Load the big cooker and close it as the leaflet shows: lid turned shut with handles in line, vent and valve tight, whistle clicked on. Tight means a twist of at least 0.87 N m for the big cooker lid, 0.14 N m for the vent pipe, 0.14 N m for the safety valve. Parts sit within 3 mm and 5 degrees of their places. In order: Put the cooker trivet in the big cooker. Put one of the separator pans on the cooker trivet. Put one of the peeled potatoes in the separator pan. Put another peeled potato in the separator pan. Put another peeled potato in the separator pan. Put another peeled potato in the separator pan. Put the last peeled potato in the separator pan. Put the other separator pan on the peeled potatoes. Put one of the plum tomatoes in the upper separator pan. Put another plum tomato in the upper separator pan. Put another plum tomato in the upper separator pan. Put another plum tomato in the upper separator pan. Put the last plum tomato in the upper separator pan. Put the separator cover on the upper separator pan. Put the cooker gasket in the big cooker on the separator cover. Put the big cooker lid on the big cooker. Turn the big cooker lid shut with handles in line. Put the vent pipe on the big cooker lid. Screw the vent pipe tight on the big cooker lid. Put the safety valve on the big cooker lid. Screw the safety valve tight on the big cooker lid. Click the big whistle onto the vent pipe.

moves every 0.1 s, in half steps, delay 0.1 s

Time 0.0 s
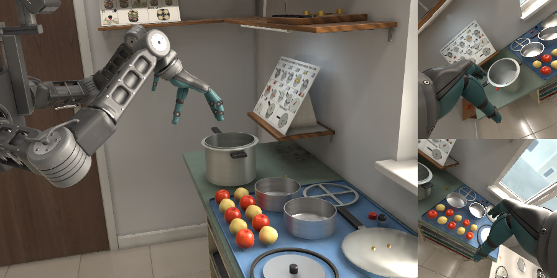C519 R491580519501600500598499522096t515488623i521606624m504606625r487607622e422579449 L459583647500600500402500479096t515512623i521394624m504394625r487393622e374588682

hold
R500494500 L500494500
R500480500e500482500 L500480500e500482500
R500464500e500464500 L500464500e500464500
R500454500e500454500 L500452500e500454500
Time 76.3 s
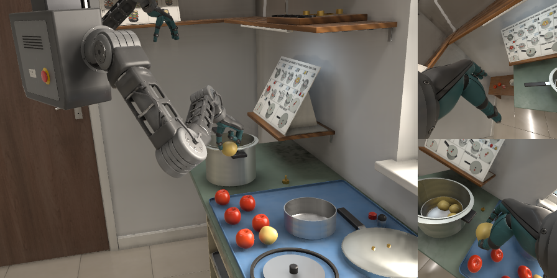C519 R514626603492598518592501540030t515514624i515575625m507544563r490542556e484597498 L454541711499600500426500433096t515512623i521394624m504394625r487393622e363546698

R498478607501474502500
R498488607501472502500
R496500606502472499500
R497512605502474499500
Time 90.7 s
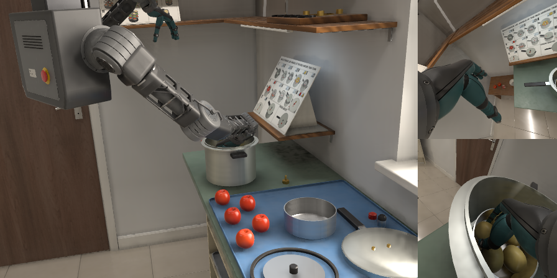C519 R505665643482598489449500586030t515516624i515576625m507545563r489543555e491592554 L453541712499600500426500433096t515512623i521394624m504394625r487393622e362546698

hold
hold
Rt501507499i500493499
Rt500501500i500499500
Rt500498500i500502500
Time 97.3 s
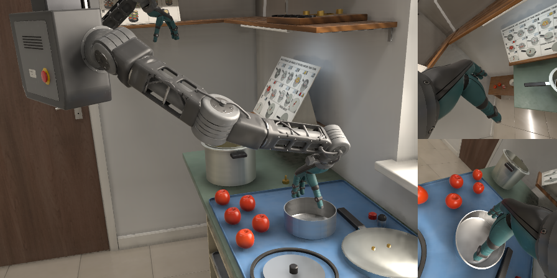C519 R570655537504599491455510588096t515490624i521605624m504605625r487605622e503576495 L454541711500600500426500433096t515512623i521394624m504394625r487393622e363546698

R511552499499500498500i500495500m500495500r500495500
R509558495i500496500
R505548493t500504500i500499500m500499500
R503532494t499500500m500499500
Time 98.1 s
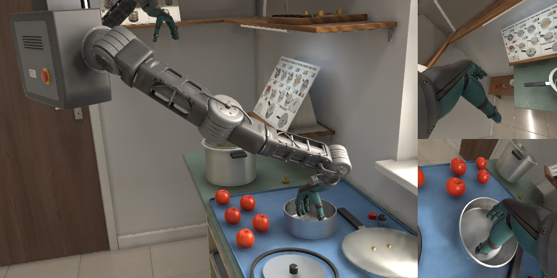C519 R572669536505599490454511588083t515498625i521596626m504596625r487597622e506580509 L454541711500600500426500433096t515512623i521394624m504394625r487393622e363546698

Rt500488498i500503500m500511500r500508499
Rt501479494i502517495m500517498r499517495
Rt502476491i502517495m500516498r499517495
Rt504479490i502517493m500512498r499513496
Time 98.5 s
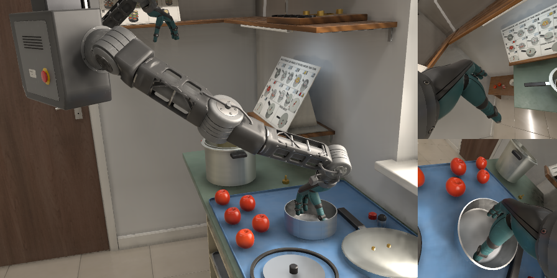C519 R572669536505599490454511588096t516483621i522610622m504612624r487610619e506580509 L453541712500600500426500433096t515512623i521394624m504394625r487393622e363546698

Rt507484491i501514493m500509498r499510496
Rt510483490i501511493m500512496r497514494
Rt512481489i501511493m500516494r496516492
Rt508479488i501513491m500517493r495516492
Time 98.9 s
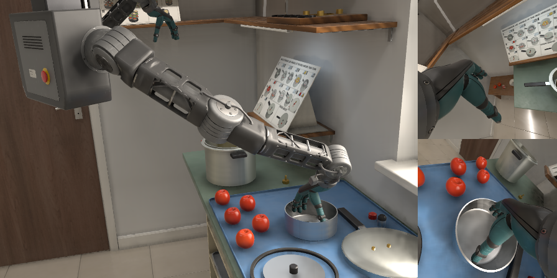C519 R573669536505599490454511588096t520486622i523621617m504617624r487615618e506580509 L454541711500600500426500433096t515512623i521394624m504394625r487393622e363546698

Rt504478488i501515490m499517492r494516491
Rt502477487i501514489r493516491
Rt504476487i502514489m500512493r492515491
hold
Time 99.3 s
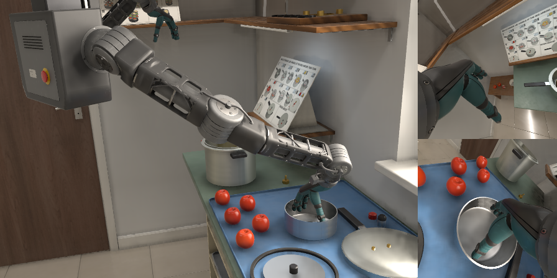C519 R573668535506599489455512588096t519490624i522624615m503623622r486619616e506580508 L454541711500600500426500433096t515512623i521394624m504394625r487393622e363546698

hold
R495478507
R491450517
R484434537t505476489i502501499m501495502r499504498
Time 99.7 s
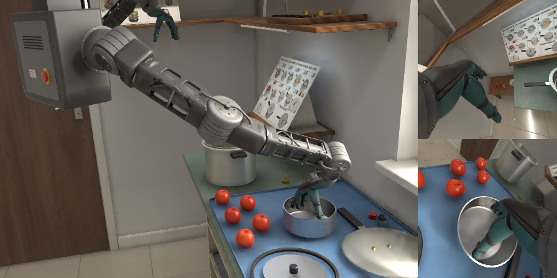C519 R572664537505599490455512588096t520492625i522626613m503625621r486622615e505579503 L453541712499600500426500432096t515512623i521394624m504394625r487393622e363546698

R468432562t507476489i503501499m502490504r499506498e487484445
R457438582t509477489i504505496m502486505e490484458
R456442585t508480490i504506496m501490503r497513493e495488475
R457442586t504479490m500501500r494515491
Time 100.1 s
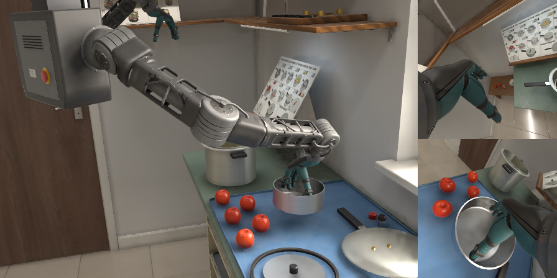C519 R564650553505599490455512588096t525488623i524623616m505611626r488617619e502576494 L453541711500600500426500433096t515512623i521394624m504394625r487393622e362546698

R456442585500500500500t498478489i501506495m499507497r491514491
R458442584t495478489i500506495m499508497r489514491
R458442584
R457442586
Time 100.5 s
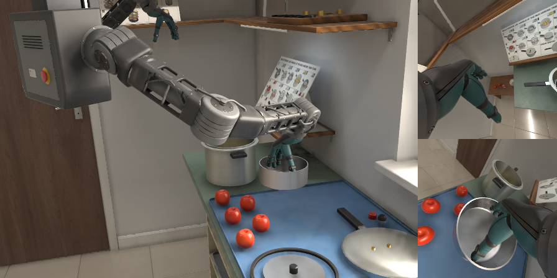C519 R556639568506599489455512588096t519487623i523621617m504618623r485617618e503575493 L453541711499600500426500433096t515512623i521394624m504394625r487393622e362546698

R457442586
R456442585
R456442585
R457444586
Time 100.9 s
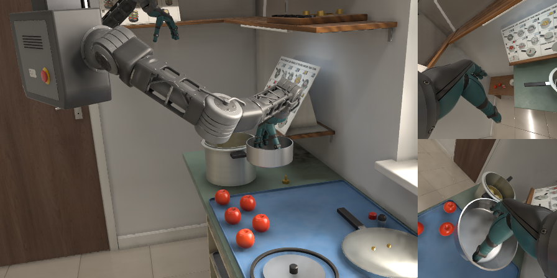C519 R545625589506599489455512588096t517487623i522621617m504619623r483617618e505577501 L453541711499600500426500433096t515512623i521394624m504394625r487393622e363546698

R457448586500500500500
R455460587
R453472591
R451486597500500500500
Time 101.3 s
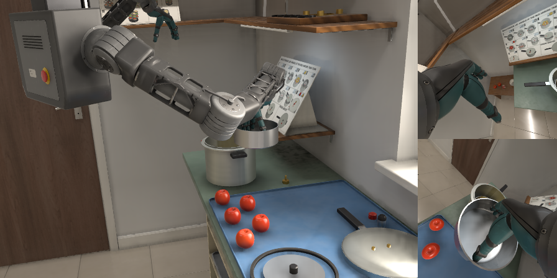C519 R535616608506599489455512588096t517487623i522621617m504619623r483617618e508579514 L454541711499600500426500433096t515512623i521394624m504394625r487393622e363546698

R450494599
R450500599500500500500
R449504598
R452512594
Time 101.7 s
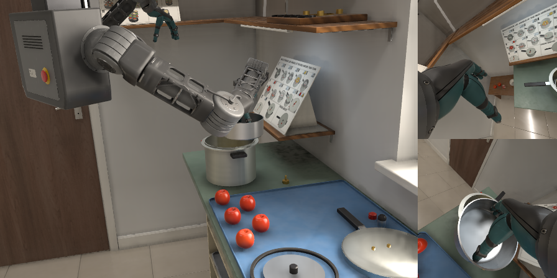C519 R526616627506599488455513588096t517487623i522621617m504619623r483617618e507581528 L453541711499600500426500433096t515512623i521394624m504394625r487393622e363546698

R455520587500500500500
R466526565
R477528545
R490520519
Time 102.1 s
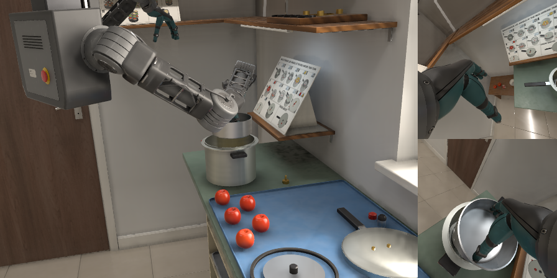C519 R517622644506599488455514588096t517487623i522621617m504619623r483617618e503583545 L453541712499600500426500433096t515512623i521394624m504394625r487393622e363546698

R497506506
hold
hold
R494522506501500497500
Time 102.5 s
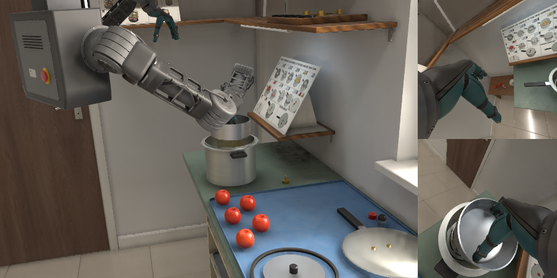C519 R517622645506599488455513588096t517487623i522621617m504619623r483617618e503583546 L454541711500600500426500433096t515512623i521394624m504394625r487393622e362546698

R489548509500500496500
R490576506
R497590502
R502584499
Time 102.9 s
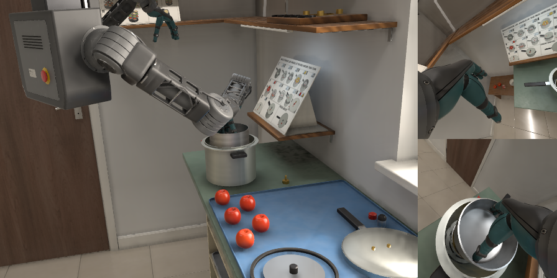C519 R515637646508599488455514588096t517487623i522621617m504619623r483617618e499587547 L453541712499600500426500433096t515512623i521394624m504394625r487393622e362546698

R500566500
R500546500
R500530500
R499516503
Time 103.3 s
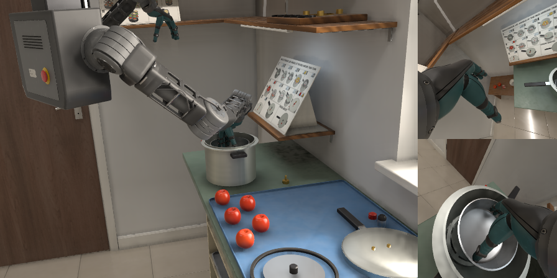C519 R515649646508599488455514588096t517487623i522621617m504619623r483617618e496590548 L453541711499600500426500433096t515512623i521394624m504394625r487393622e362546698

R498508505
hold
R500502500
hold
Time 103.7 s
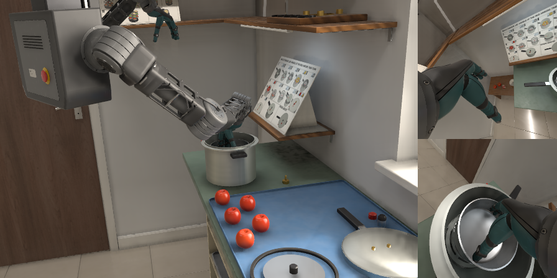C519 R515650647508599488455514588096t517487623i522621617m504619623r483617618e496590548 L454541711500600500426500433096t515512623i521394624m504394625r487393622e362546698

hold
hold
hold
Rt498510502i499475509m500477502r504479503
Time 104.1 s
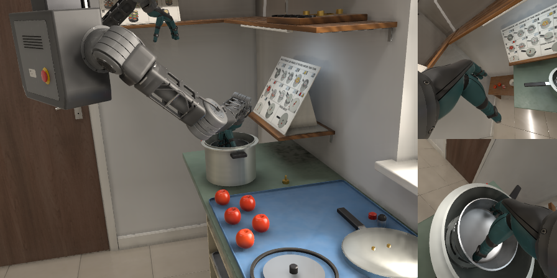C519 R515650647508599489455514588096t517487623i522621617m504619623r483617618e496590548 L454541711500600500426500433096t515512623i521394624m504394625r487393622e362546698

Rt498508502i499481508m500486502r504484503
Rt499527505i498477508m500486502
Rt501543502i499478503m500487501r502494501
Rt500498499i500505498m500497500
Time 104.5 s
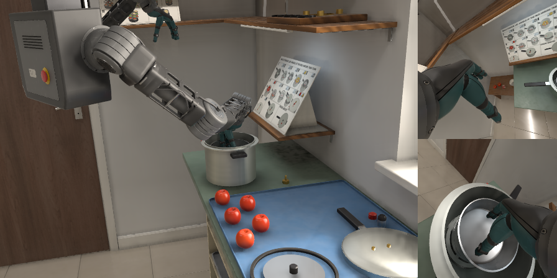C519 R515650647508599488455514588066t515512627i521588629m504598626r487600621e496590548 L453541712500600500426500433096t515512623i521394624m504394625r487393622e362546698

Rt500487497i500506497m500497499r500495500
Rt500491499i500511498m500499499r500497500
Rt500494499i500508498m500498500r500498500
Rt500496499i500501498
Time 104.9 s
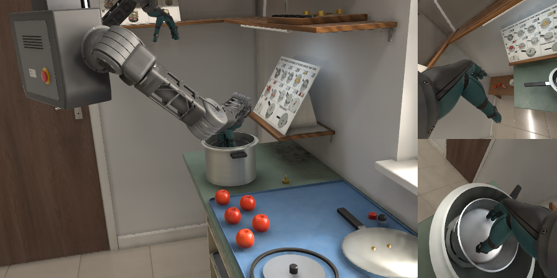C519 R515650647508599488455514588075t515505626i521595627m504594625r488596622e496590549 L454541712500600500426500433096t515512623i521394624m504394625r487393622e362546698

Ri500500499
Ri500498499
Rt500509501i500497501m500497500
Rt499500500i500498500m500500499
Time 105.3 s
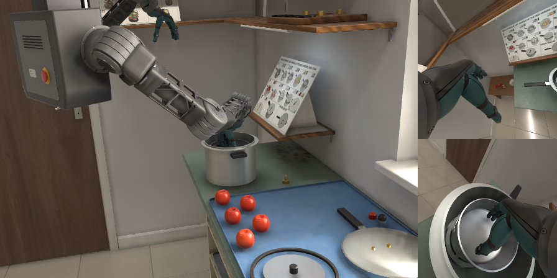C519 R515650647508599488455514588078t515501625i521595626m504594626r488595622e496590549 L454541711500600500426500433096t515512623i521394624m504394625r487393622e362546698

Rt500498500
Rm500501500
hold
hold
R499474503t500502500i500499500m500498500r500498500
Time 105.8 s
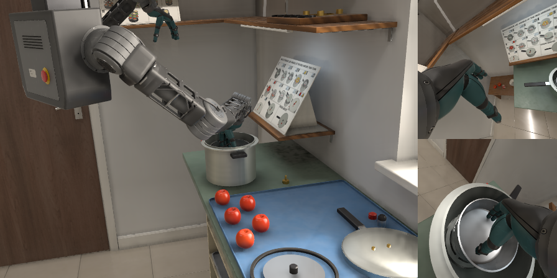C519 R515650647508599488455514588079t515500625i521594626m504594625r488595622e496590549 L454541711500600500426500433096t515512623i521394624m504394625r487393622e362546698

R498444504t500506500i500497500e518484495
R499420503t500501500i500499500r500498500e524480489
R495414491501506502500t500508500i500495500m500497500
R493432460502518503500t500498500i500501500m499500500
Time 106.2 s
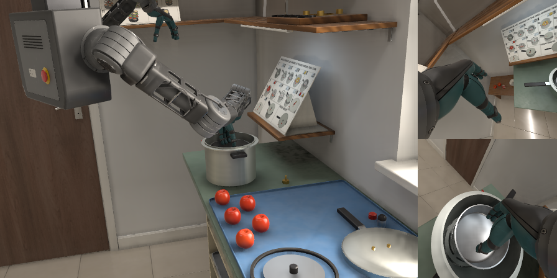C519 R514637647508599488456514589074t515503625i521592626m504592625r488593622e500587546 L454541712500600500426500433096t515512623i521394624m504394625r487393622e363546698

R494458428504528507500m500501500
R492478408504534507500
R489486407504536507500
R489490407505536509500
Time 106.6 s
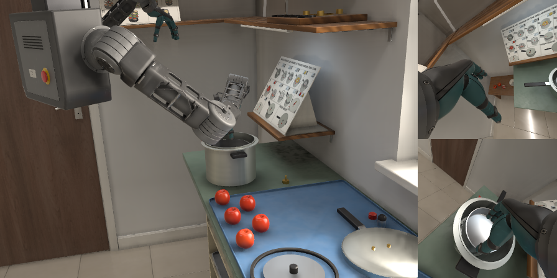C519 R513628632502600491475510596076t515502625i521593626m504592625r488593622e501589524 L454541711500600500426500433096t515512623i521394624m504394625r487393622e363546698

R491492406505536509500
R491496406504536507500
R491502411504536507500
R493516419505536509500
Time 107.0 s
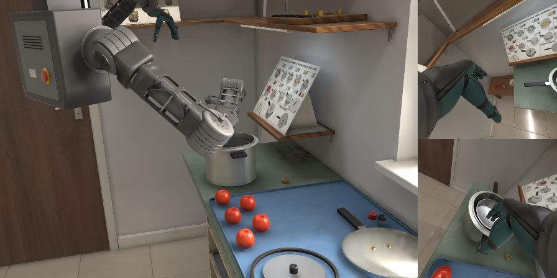C519 R511627614495600495499505600076t515502625i521593626m504593625r488593622e498588505 L454541711500600500426500433096t515512623i521394624m504394625r487393622e363546698

R495532427504536507500
R494552437504534507500
R495566446506534506500
R496576452506536506500
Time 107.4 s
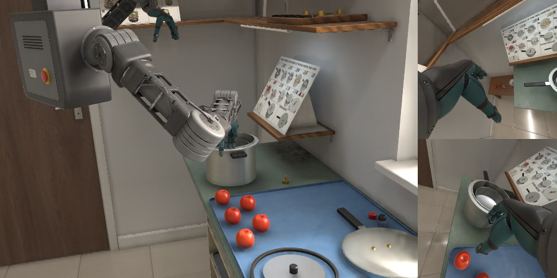C519 R509635597489599502528502596076t515502625i521593626m504593625r488593622e489583483 L454541711500600500426500433096t515512623i521394624m504394625r487393622e363546698

R495582455504536507500
R495584455504536507500
R496580456506534506500e431528475
R495564464505526504500
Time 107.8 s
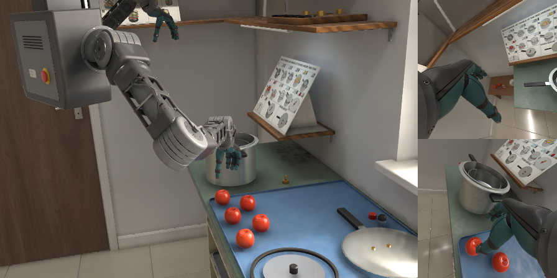C519 R508650589485599508550500587076t515502625i521593626m504593625r488593622e480586477 L454541712500600500426500433096t515512623i521394624m504394625r487393622e363546698

R497544474502520503500
R502522487
R500508496
hold
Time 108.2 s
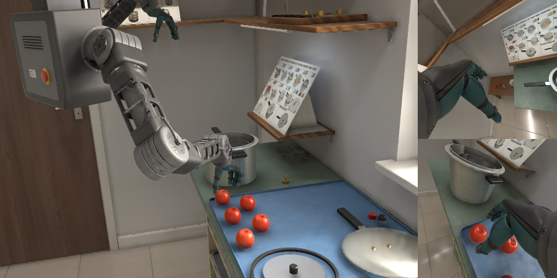C519 R507661583484598513563500578076t515502625i521593626m504593625r488593622e471590475 L453541712500600500426500433096t515512623i521394624m504394625r487393622e363546698

hold
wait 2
Rm500499500
Rt500496500i499504500m500488499r500493499
Rt500492500i497509500m501462481r500468490
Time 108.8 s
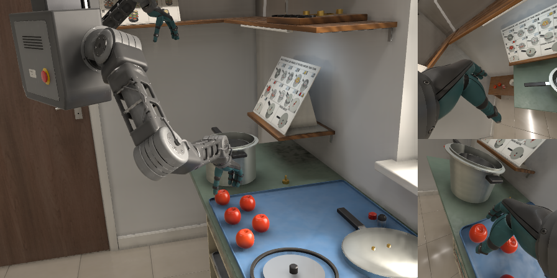C519 R507661583484598513562500578076t515500625i520594626m504589625r488591621e471590475 L453541712500600500426500433096t515512623i521394624m504394625r487393622e363546698

Rt500489499i495511499m501456462r502450467
Rt500491498i496508498m501468458r502459451
Rm501488473r502481460
hold
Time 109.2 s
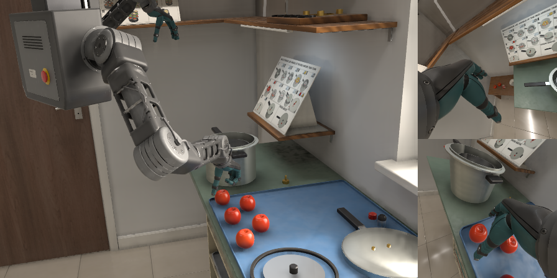C519 R507661583484598513562500578070t515490624i516605624m505545584r490540580e471590475 L454541711500600500426500433096t515512623i521394624m504394625r487393622e363546698

Rm501499494r501499493
Rm500500495r500501496
R498512505t500516502i500488502r500501497
R494530515
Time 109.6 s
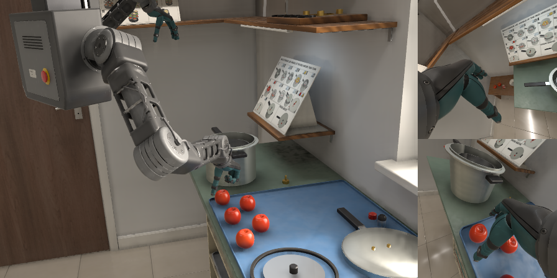C519 R507661583484598513562500578070t515489623i515605624m506543575r490540567e471590475 L454541711500600500426500433096t515512623i521394624m504394625r487393622e363546698

R492544518t500514501i500487501
R491546512t500510500i500489500
R496534505t500509500i500489500
Rt500511500i500489500
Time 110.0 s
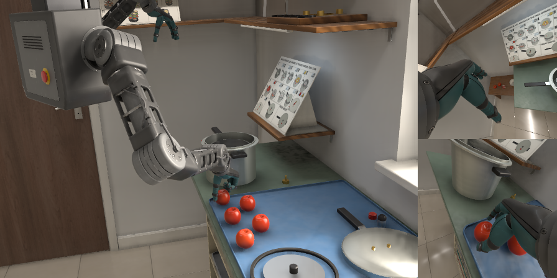C519 R506670586484598513562500578040t515509625i515585626m506543574r490540566e468595480 L453541711499600500426500433096t515512623i521394624m504394625r487393622e363546698

R500502500t500509500i500489500
Rt500508500i500489500
Rt500497499i500499499
Rt500502499i500496499m500500499r500500499
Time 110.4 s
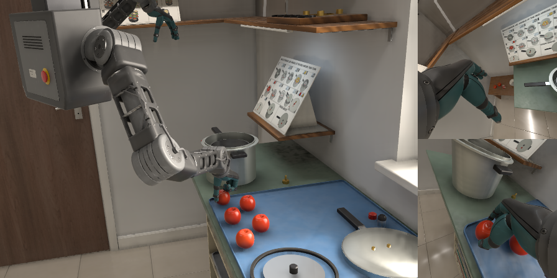C519 R506670586484598513562500578031t515514625i515578626m506543574r490540566e468595480 L454541712500600500426500433096t515512623i521394624m504394625r487393622e363546698

Rt501508499i501492499m500500497r500500497
Rt501511499i501490499
Rm500500497r500500497
Rt501513498i501488498m500500497r500500497
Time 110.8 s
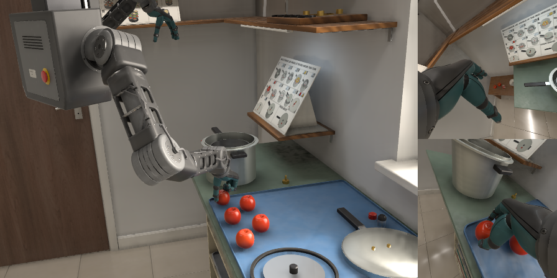C519 R506671586484598513562500578030t515515624i516576625m506543571r490540563e468595480 L454541711500600500426500433096t515512623i521394624m504394625r487393622e363546698

Rm501500497
Rm501500497r500500497
Rm500500497
Rm500500497r500501497
